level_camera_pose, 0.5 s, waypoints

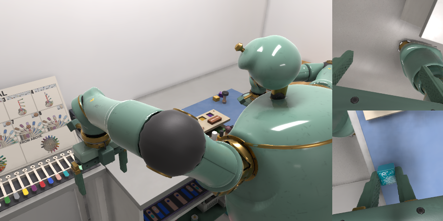R 381 695 1055, 0 100 1, -62 -1 79, 26. L -161 528 541, 0 100 0, 75 0 66, 110. Base. Camera 745, 0 52 86, 100 0 0
R595674514500600501438499579026 L460632385500600500575500566110 B500500500

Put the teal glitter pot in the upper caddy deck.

R574658508500600500438500579000
